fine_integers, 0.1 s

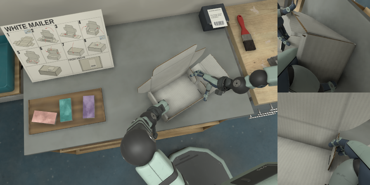R 499 -70 60, -5 57 -82, 99 -6 -10, 81, tips 14 -29 92, 21 105 93, 0 111 90, -11 108 90. L 490 131 18, 34 4 -94, -10 99 1, 11, tips 12 -26 104, 17 -50 104, 4 -50 104, -10 -49 102. Base. Camera 307 310 1006, 29 -12 -95, -40 -92 -1
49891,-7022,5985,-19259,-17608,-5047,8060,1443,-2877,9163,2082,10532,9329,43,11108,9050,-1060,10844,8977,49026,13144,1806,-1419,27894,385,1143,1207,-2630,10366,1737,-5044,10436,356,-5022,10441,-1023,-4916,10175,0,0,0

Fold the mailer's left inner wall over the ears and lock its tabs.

49840,-7064,5660,-19247,-17578,-4944,8060,1278,-2591,9337,1754,10556,9299,339,10778,9299,-1049,10863,8939,49064,13031,1800,-1395,27761,363,0,1656,-5536,8961,1684,-3615,9817,353,-4306,10061,-1022,-4846,10169,5,-6,0
